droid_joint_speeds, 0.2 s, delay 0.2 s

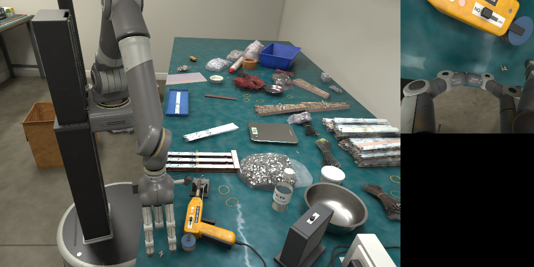R joints 76 33 -6 113 -5 35 4, 134 -516 35, -1 -9 -100, -12 -99 9, 0, tips 0 -13 158, 30 111 168, 0 8 160, -30 110 168. Torso joints 672. Base. Camera 40 -1093 727, 30 79 -54, 95 -32 5

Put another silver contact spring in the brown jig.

[-0.44, -0.41, -0.23, 0.20, -0.18, 0.31, 0.87, 1.00, 0.000, 0.000, 0.000, 0.000, 0.000, 0.000, 0.000, 0.000, 0.000, 0.000, 0.000, 0.000, -0.004, 0.000, 0.000, 0.00]
